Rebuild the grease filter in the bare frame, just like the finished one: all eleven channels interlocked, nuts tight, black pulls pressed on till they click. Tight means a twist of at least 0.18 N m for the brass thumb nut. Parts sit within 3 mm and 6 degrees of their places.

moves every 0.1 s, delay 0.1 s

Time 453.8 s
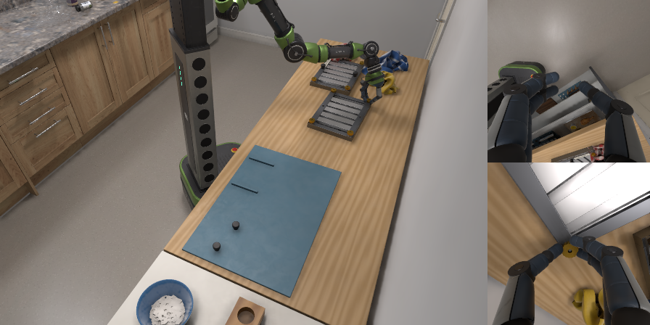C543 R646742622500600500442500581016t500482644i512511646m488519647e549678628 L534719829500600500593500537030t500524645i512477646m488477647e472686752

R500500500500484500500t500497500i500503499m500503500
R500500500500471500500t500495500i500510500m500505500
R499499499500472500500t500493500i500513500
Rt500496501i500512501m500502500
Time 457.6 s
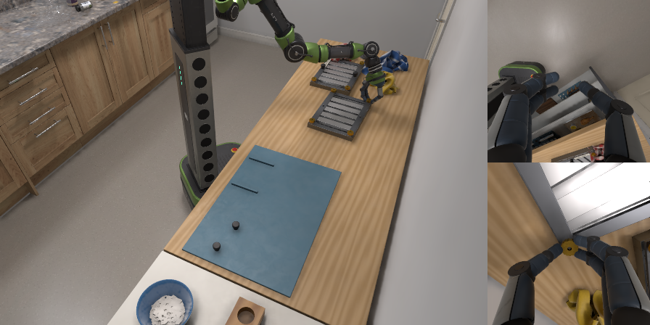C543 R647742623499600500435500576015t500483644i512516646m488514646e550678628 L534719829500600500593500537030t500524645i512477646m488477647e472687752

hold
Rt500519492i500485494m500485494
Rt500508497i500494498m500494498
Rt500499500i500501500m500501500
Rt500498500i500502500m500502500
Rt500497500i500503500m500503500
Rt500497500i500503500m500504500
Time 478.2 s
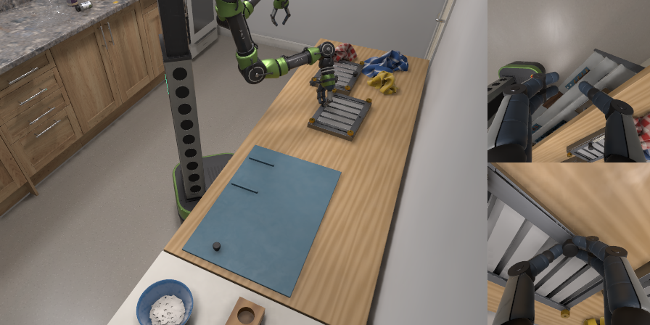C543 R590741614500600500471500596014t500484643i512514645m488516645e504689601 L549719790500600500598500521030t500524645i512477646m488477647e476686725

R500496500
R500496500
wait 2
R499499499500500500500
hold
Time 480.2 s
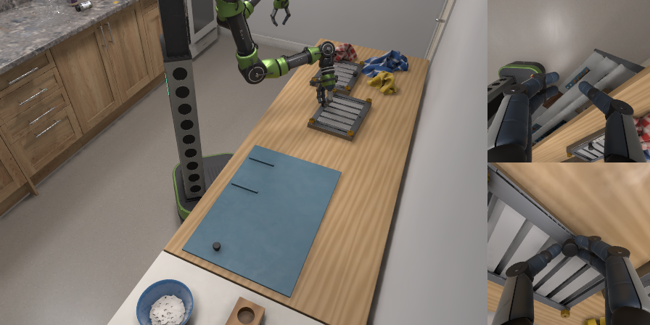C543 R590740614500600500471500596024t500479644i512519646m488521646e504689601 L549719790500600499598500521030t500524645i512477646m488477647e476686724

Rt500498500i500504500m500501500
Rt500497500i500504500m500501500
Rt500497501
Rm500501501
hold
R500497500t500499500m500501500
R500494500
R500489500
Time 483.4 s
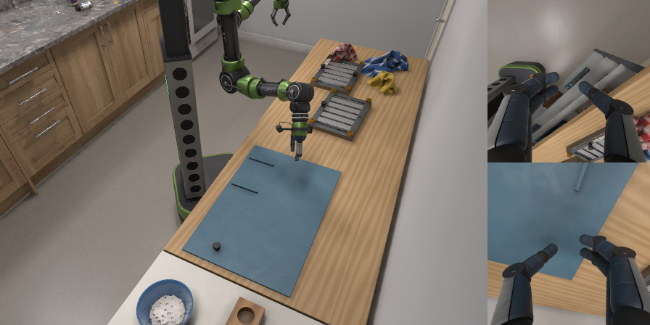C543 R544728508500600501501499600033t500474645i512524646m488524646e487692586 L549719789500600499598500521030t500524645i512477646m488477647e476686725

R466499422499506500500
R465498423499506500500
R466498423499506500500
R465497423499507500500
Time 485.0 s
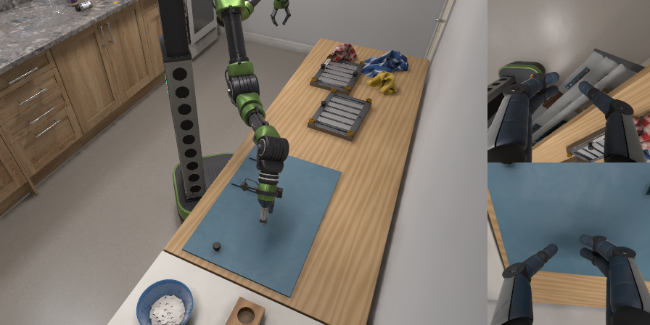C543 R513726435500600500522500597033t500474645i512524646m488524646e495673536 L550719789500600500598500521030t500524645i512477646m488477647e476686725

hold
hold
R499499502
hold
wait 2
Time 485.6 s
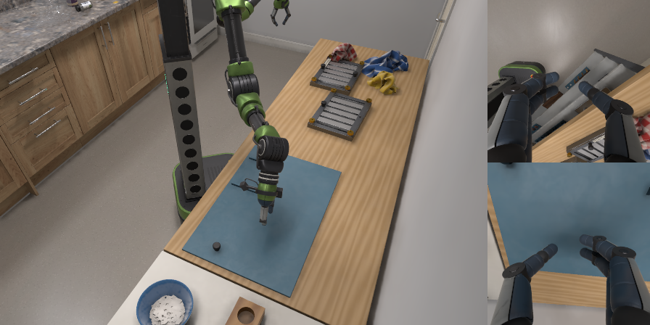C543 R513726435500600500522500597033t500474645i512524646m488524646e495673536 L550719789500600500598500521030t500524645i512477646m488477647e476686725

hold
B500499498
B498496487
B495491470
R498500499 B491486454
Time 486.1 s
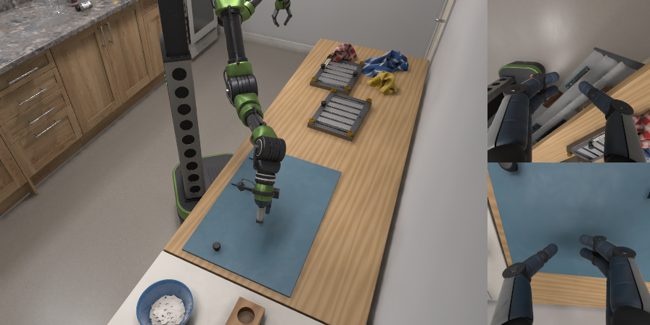C543 R508726434500600499525501597033t500474645i512524646m488524646e493673535 L553719786500600499598500518030t500524645i512477646m488477647e477686724

B490484447
B491486452
B494490466
hold
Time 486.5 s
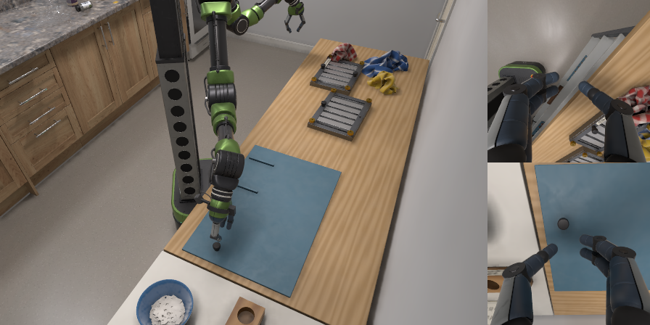C543 R475727419501600500538500593033t500474645i512524646m488524646e476673523 L569718762500600500600500504030t500524645i512477646m488477647e486686712

hold
hold
hold
hold
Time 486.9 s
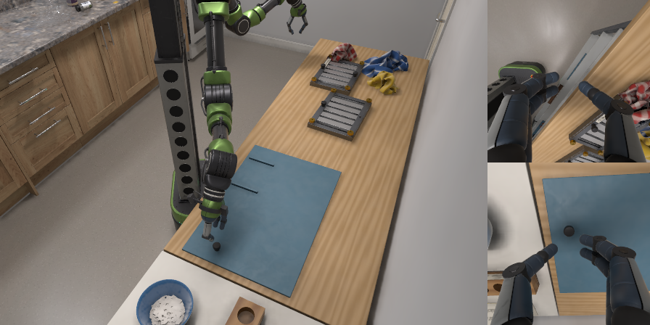C543 R473726420500600499539500592033t500474645i512524646m488524646e473673522 L571719762500600499600500503030t500524645i512477646m488477647e487686710

hold
hold
hold
hold
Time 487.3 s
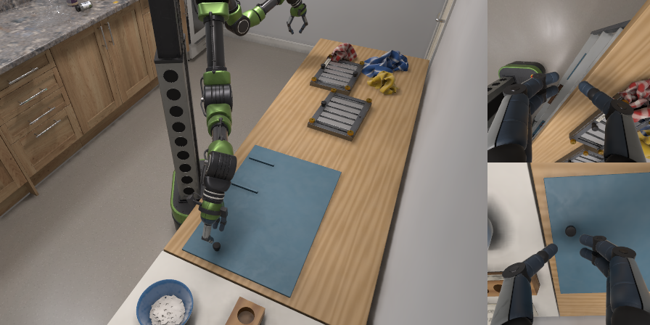C543 R473727419500600500539500592033t500474645i512524646m488524646e473673522 L571718760500600500600500503030t500524645i512477646m488477647e487686710

hold
hold
hold
hold
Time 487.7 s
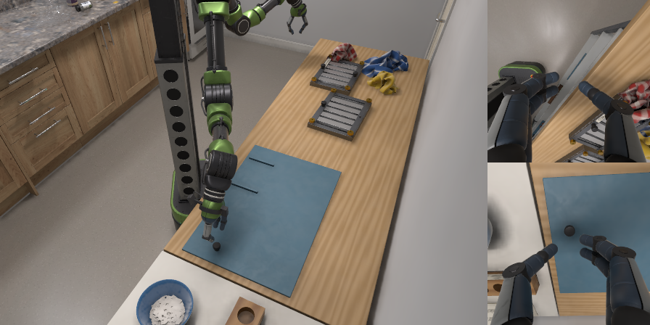C543 R473726419500600500539500592033t500474645i512524646m488524646e473673522 L571719761500600500600500503030t500524645i512477646m488477647e487686710

R499505500
R499510501
R499518501
R499522501
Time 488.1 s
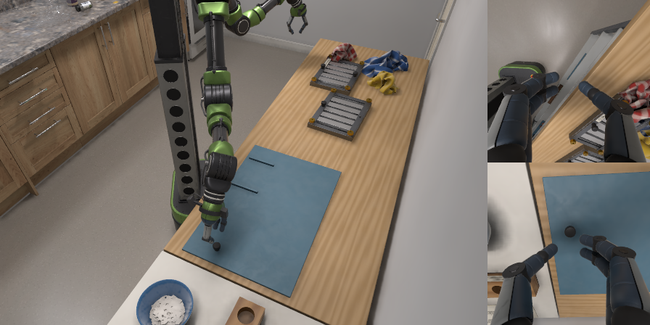C543 R473728419500600500539500592033t500474645i512524646m488524646e473673521 L571719761500600500600500503030t500524645i512477646m488477647e487686710

R499523501
R499520501500500500500
R499513501
R499507501
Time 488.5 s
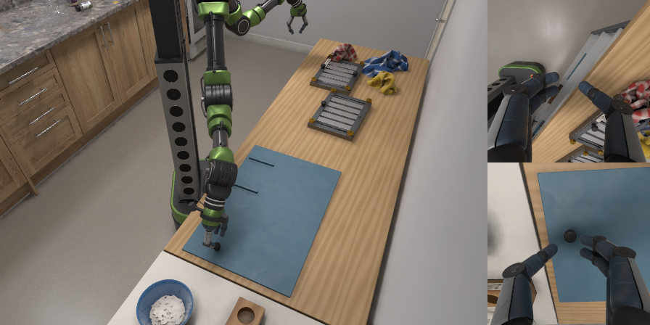C543 R473735419500600500539500592033t500474645i512524646m488524646e473673521 L571719761500600500600500503030t500524645i512477646m488477647e487686710

hold
hold
hold
R498502501
R498506501
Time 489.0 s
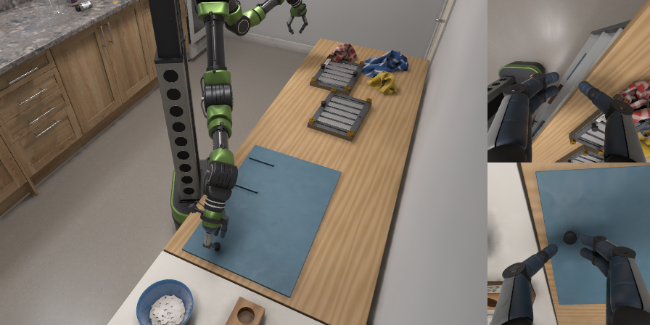C543 R473736419500600500539500592033t500474645i512524646m488524646e473672521 L571719761500600500600500503030t500524645i512477646m488477647e487686710

R498511501
R499515502
R499517502
R499517502
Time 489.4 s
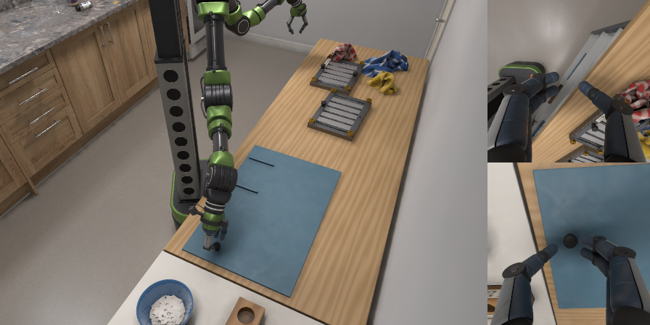C543 R473740419500600500539500592033t500474645i512524646m488524646e473672521 L571719761500600500600500503030t500524645i512477646m488477647e487686710

R499514501
R499510501
R499506501
hold
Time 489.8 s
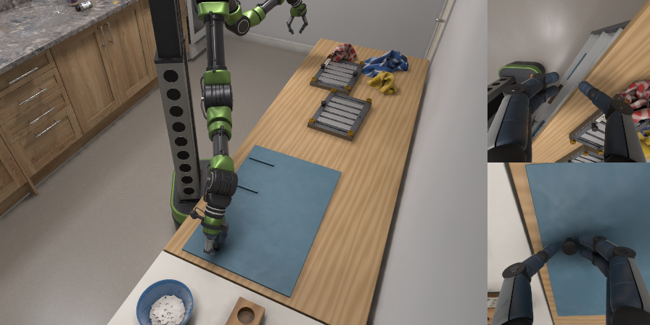C543 R473745420500600500539500592033t500474645i512524646m488524646e473672520 L571719761500600500600500503030t500524645i512477646m488477647e487686710

hold
Rt500504500i500497500m500496500
Ri500496500
Rt500505500i500496500m500496500
Rt500504500i500496500m500496500
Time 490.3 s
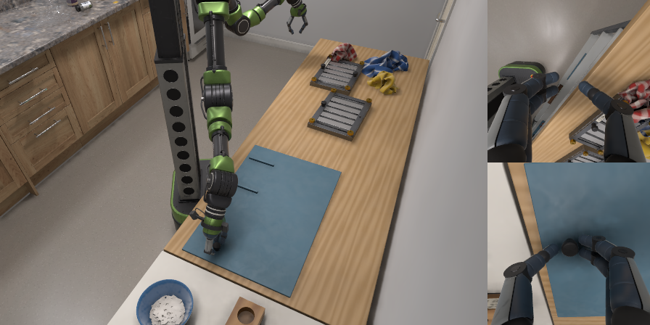C543 R473745420500600500539500592028t500477645i512522646m488522646e473672520 L571719761500600500600500503030t500524645i512477646m488477647e487686710

Rt500504500i500496500m500496500
Rt500504500i500496500m500496500
Rt500504500i500496500m500496500
Rt500499500i500496500m500501500
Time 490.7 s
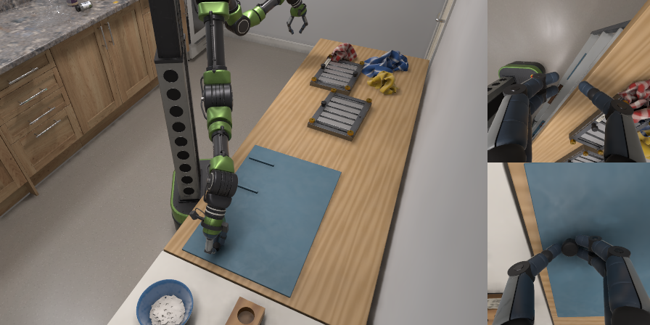C543 R473745420500600500539500592019t500481645i512518646m488518647e473672520 L571719761500600500600500503030t500524645i512477646m488477647e487686710

Rt500501500i500499500m500499500
Rt500507497i500496498m500494498
Rt500514495i500492497m500490497
Rt500512495i500493497m500491497
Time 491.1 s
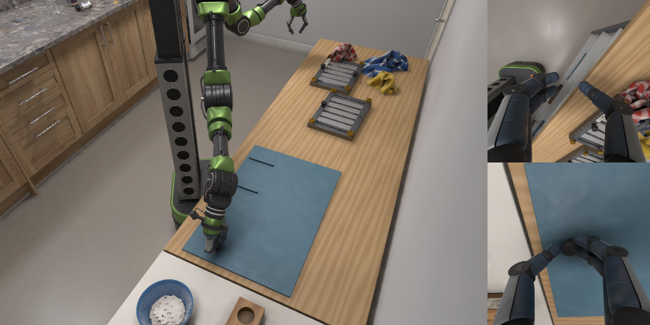C543 R473745420500600500539500592018t500482646i512516647m488518647e473672520 L571719761500600500600500503030t500524645i512477646m488477647e487686710

Ri500493497
Rt500510497m500491497
Ri500492498
Ri500491497
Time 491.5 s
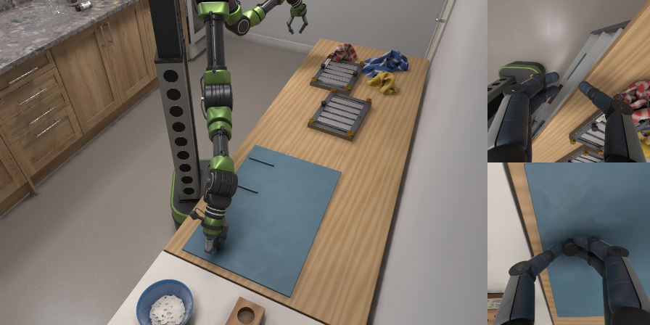C543 R473745420500600500539500592016t500484644i512516646m488517647e473672520 L571719761500600500600500503030t500524645i512477646m488477647e487686710

hold
Rt500511496m500490497
Rm500490496
Rt500512495i500491497m500489496
R499498501i500490497
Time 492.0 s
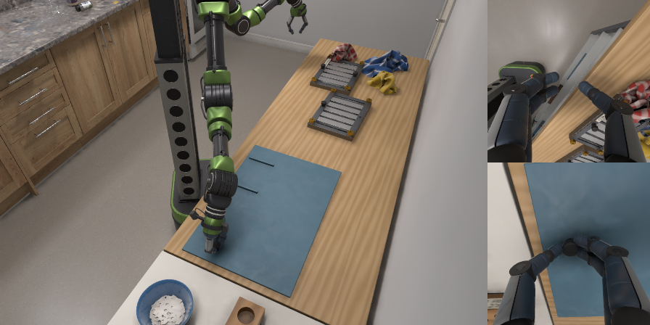C543 R473745420500600500539500592016t500484645i512516646m488517646e473672520 L571719761500600500600500503030t500524645i512477646m488477647e487686710

R499495501
R499489501t500512495i500490496
R501482503m500488496
R507475509500498500500
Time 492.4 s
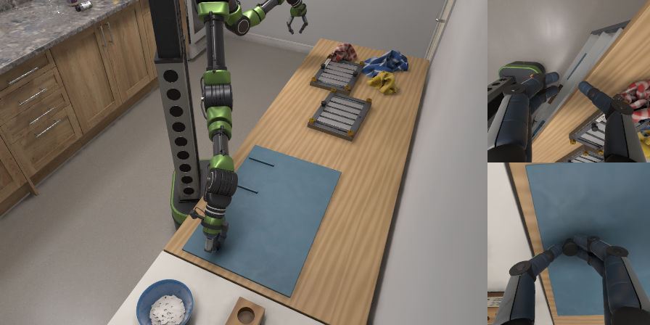C543 R473744420500600500539500592016t500484645i512516646m488517646e473672520 L571719761500600500600500503030t500524645i512477646m488477647e487686710

R515470518500495500500t500513495i500489496
R526470531500491500500
R536471542500488500500t500514494m500487495
R545476551500486500500
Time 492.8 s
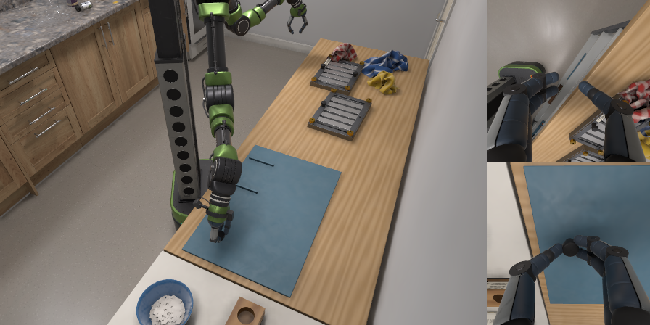C543 R478735425500600500534501594015t500484645i512516646m488517646e474676526 L571719761500600500600500503030t500524645i512477646m488477647e487686710

R549480557500484500500
R553485560501483500500
R554489562501482500500
R554493562501482500500
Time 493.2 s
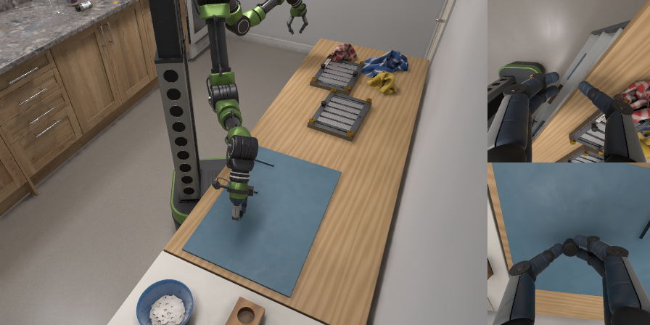C543 R493729442499600499518501598015t500484644i512516646m488517646e476684541 L571719761500600500600500503030t500524645i512477646m488477647e487686710

R555496563501482499500
R555498562501482499500
R555500563501482499500
R555500562501482500500
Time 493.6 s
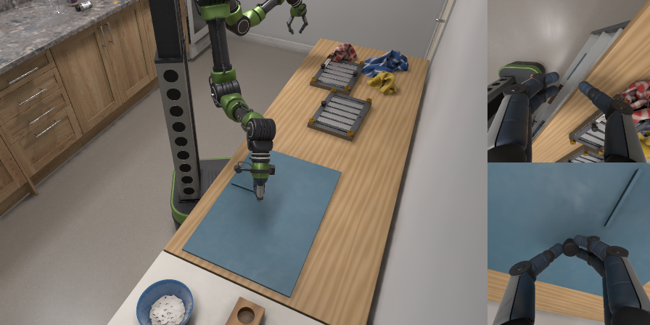C543 R511728461500600499499501600015t500484644i512516646m488517646e478689555 L571719761500600500600500503030t500524645i512477646m488477647e487686710

R555500562501482500500
R555500562501483500500
R555500562501483499500
R555500562500482499500
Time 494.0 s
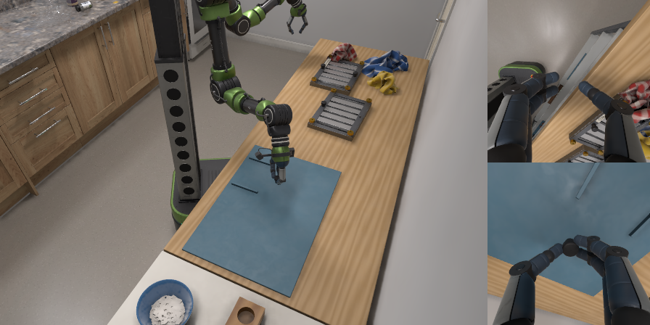C543 R528728480499600499480500598015t500484644i512516646m488517646e477691566 L571719761500600500600500503030t500524645i512477646m488477647e487686710

R555500562501482499500
R555500562501482499500
R555500561501482499500
R555500561501482499500
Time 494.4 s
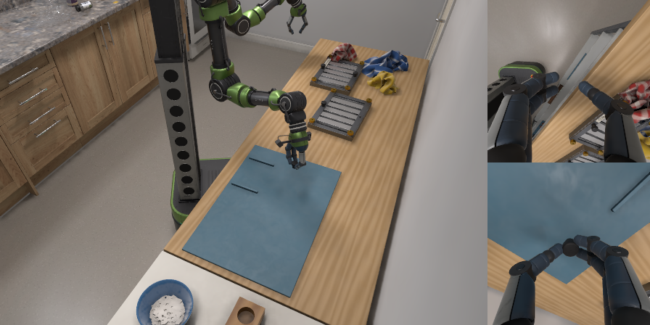C543 R545728500499600499461500592015t500484644i512516646m488517646e476692572 L571719761500600500600500503030t500524645i512477646m488477647e487686710

R555500561501482500500
R555500562501482500500
R555500562501483499500
R555500562501483499500
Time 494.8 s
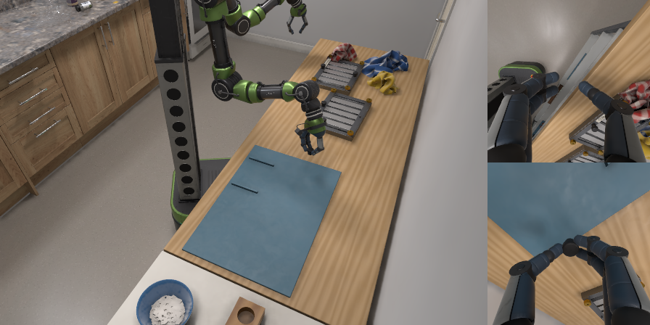C543 R562728518499600499444500583015t500484644i512516646m488517646e478692573 L571719761500600500600500503030t500524645i512477646m488477647e487686710

R555500562500482499500
R556499561500482499500
R555500561501482499500
R555499561501482499500
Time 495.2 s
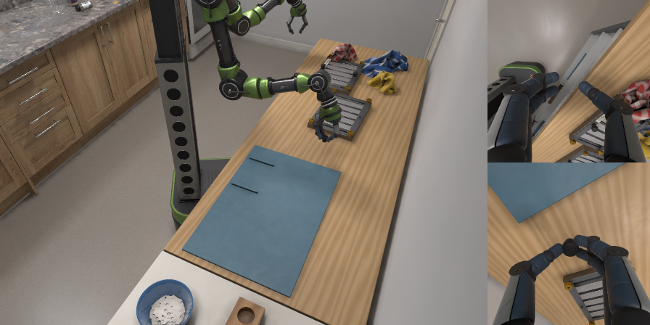C543 R580728538500600499430501571015t500484644i512516646m488517646e485691574 L571719761500600500600500503030t500524645i512477646m488477647e487686710

R555499562501482500500t500513495i500488495
R555499562501482500500
R555500562501483500500
R555501561501483499500
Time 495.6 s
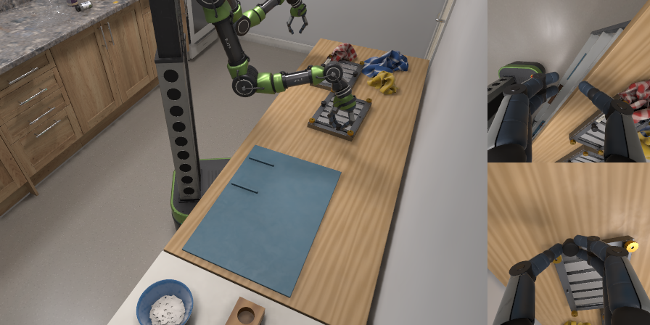C543 R597728557499600499417500556015t500484645i512516646m488517646e497688576 L571719761500600500600500503030t500524645i512477646m488477647e487686710

R555502561500483499500
R555504561500482499500
R553506561501482499500
R549507556501483499500
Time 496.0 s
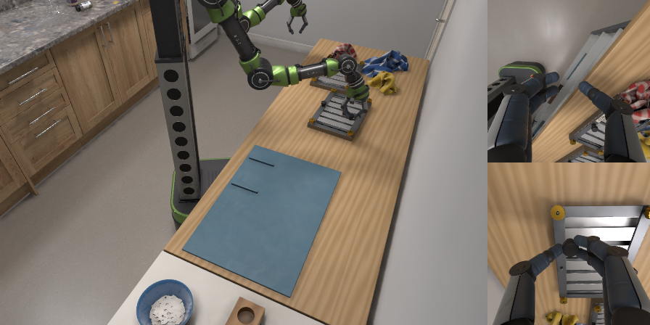C543 R615730576499600499408500540015t500484645i512516646m488517646e511683580 L571719761500600500600500503030t500524645i512477646m488477647e487687710

R544506550501485499500
R534505538500489499500
R524503527500492499500
R513502515
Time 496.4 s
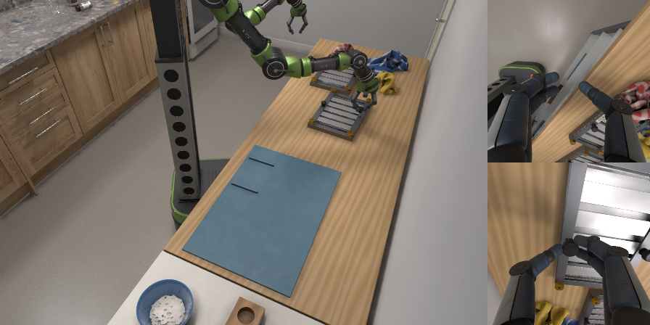C543 R628732591499600499403500526015t500484645i512516646m488517646e524674585 L571719761500600499600500503030t500524645i512477646m488477647e487687710

hold
hold
hold
hold
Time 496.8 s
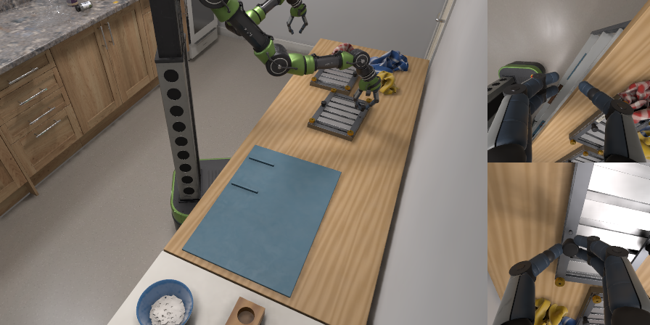C543 R631732594500600499403500523015t500484645i512516646m488517646e527671587 L571719761500600499600500503030t500524645i512477646m488477647e487687710

hold
hold
R499499498
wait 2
R497503496501500500500t500519491i500483493m500481492
R495506494t500522490i500481492m500479491
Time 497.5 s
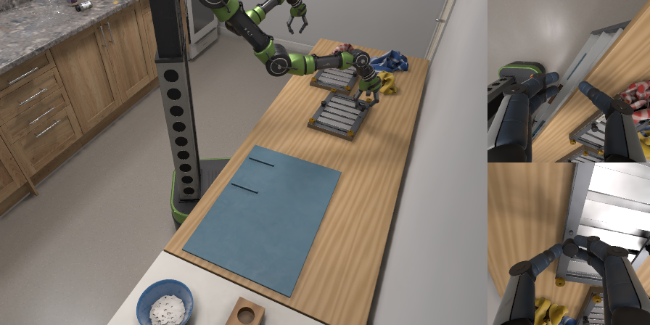C543 R631732593500600499403500523015t500484644i512516646m488517646e527671587 L571719761500600499600500503030t500524645i512477646m488477647e487687710

R494511493
R495513493
R496513495
R497512497
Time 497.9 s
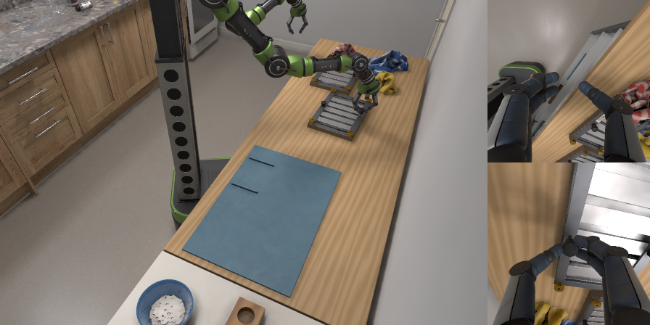C543 R629736592500600500403500523014t500484644i512515646m488516646e526672586 L571719761500600499600500503030t500524645i512477646m488477647e487687710

R498509499
R498507499
hold
hold
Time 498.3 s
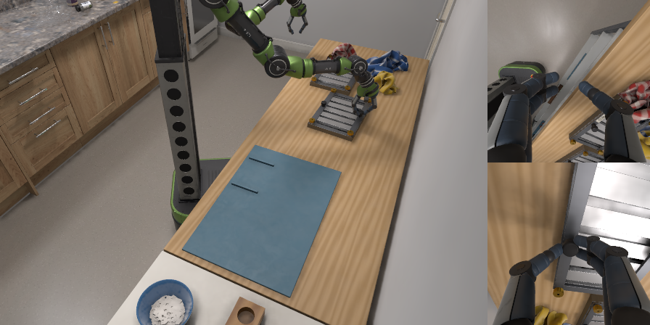C543 R629738592500600500403500523014t500484644i512515646m488516646e526672586 L571719761500600499600500503030t500524645i512477646m488477647e487687710

hold
hold
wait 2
R499501499
R499503499
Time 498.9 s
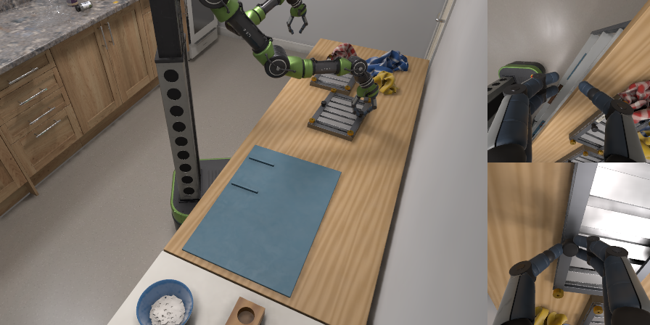C543 R629739592500600500403500523014t500484644i512515646m488516646e526672586 L571719761500600499600500503030t500524645i512477646m488477647e487687710

R499505499
R499506499
R499507499
R498508499
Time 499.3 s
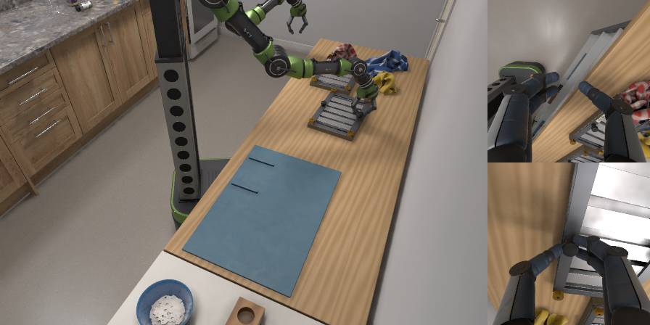C543 R629740592500600500403500523014t500484644i512515646m488516646e527672586 L571719761500600499600500503030t500524645i512477646m488477647e487687710

R498510499
R498512499
R498514499
R498516499t500524488i500482493m500481492
